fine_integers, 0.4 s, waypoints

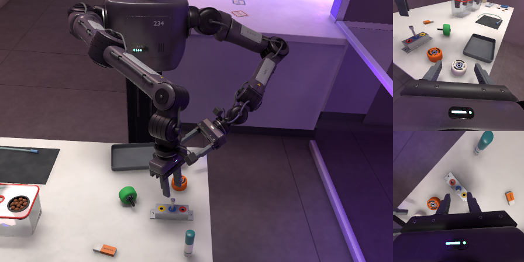R 666 13 124, 13 11 -99, 67 -74 0, 40. L 447 111 66, 29 -86 -42, -95 -32 0, 80. Camera 1345 -127 901, -75 21 -63, 21 97 9
66613,1267,12381,-28688,-10981,-2499,3978,44699,11082,6630,18097,-12987,11514,8000

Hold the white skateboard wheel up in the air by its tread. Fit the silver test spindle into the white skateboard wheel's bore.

66653,1307,11631,-28690,-10976,-2497,2578,44721,10584,5976,18092,-12987,11518,8000
